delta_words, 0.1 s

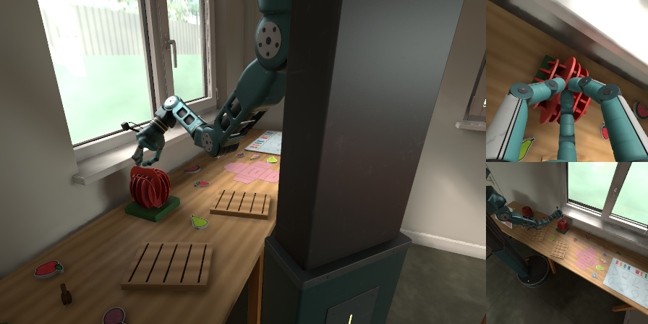R -369 382 922, -48 85 20, 40 0 92, 6, tips 0 -12 152, 9 5 153, -10 6 153. Base. Camera 1353, 0 38 92, 100 -1 0

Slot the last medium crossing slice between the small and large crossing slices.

R left 4 down 4 tipaway 0 close 6t500504501i495497500m505497500 B500500500
